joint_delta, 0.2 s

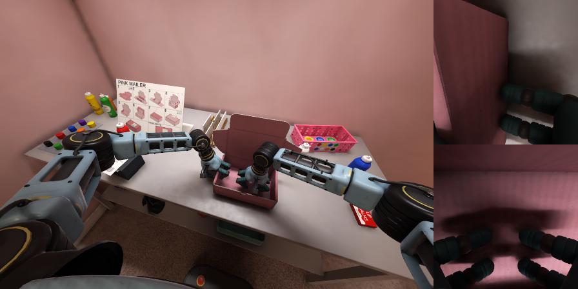R joints 77 19 -98 83 79 -72 -25, 476 -23 -2, 2 7 -100, -2 100 7, 24, tips 19 -20 109, 19 20 109, -19 20 109, -19 -20 109. L joints 74 45 -94 94 -89 59 136, 478 123 5, 1 -35 -94, -1 94 -35, 9, tips 19 2 108, 19 -24 108, -19 -24 109, -19 1 108. Torso joints 669. Base. Head 17 45. Camera 124 24 572, 68 21 -70, 29 -96 0

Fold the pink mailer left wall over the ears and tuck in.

R501500502498500499498512t500488509i500500500m500500500r500500500 L501498501497501502499491t500497499i500502499m500503499r500497498 T498 B500500500 E499500
